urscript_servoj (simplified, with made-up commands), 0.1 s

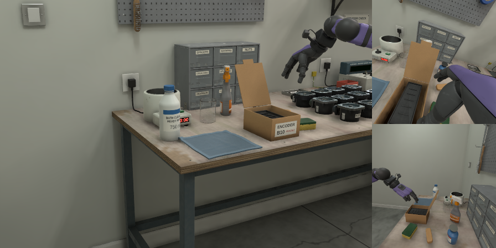R joints -59 38 76 78 -61 -6, 461 462 1017, 7 34 -94, 97 -22 -1, 93, tips 15 -10 122, 24 103 119, 6 105 123, -9 32 79, -18 32 71. Torso joints 356. Base. Camera -644 1458 1262, 86 -43 -29, -45 -90 0
servoj([-1.0298, 0.6710, 1.3189, 1.3633, -1.0577, -0.0973])
rq_move(0)
set_thumb([0.015, -0.010, 0.122])
set_index([0.024, 0.103, 0.119])
set_middle([0.006, 0.105, 0.123])
set_ring([-0.009, 0.032, 0.079])
set_little([-0.018, 0.032, 0.071])
set_torso([0.356])
set_base([0.000, 0.000, 0.0000])

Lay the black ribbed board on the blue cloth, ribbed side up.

servoj([-1.0305, 0.6808, 1.3222, 1.3867, -1.0601, -0.1233])
set_middle([0.005, 0.105, 0.123])
set_ring([-0.009, 0.031, 0.079])
set_torso([0.331])
